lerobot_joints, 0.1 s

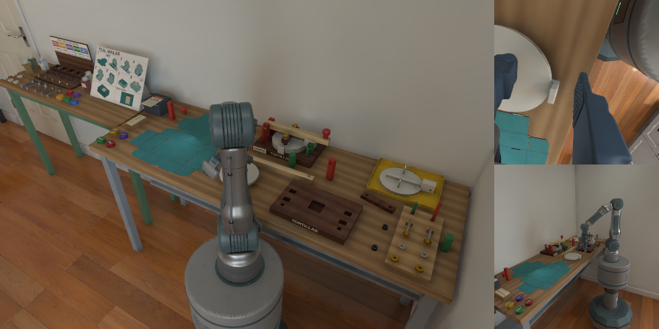R joints -45 -8 138 0 50 -53, 238 207 86, 0 0 -100, -99 -13 0, 74. Torso joints 62. Base. Camera -508 -497 987, 60 50 -62, 63 -78 -2
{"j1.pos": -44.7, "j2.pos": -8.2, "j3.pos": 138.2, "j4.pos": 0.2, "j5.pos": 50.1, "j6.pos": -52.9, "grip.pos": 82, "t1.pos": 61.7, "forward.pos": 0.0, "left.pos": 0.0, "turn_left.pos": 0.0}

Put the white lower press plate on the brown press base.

{"j1.pos": -48.0, "j2.pos": -3.6, "j3.pos": 133.3, "j4.pos": 0.3, "j5.pos": 50.5, "j6.pos": -49.1, "grip.pos": 38, "t1.pos": 61.7, "forward.pos": 0.1, "left.pos": -0.1, "turn_left.pos": 0.0}
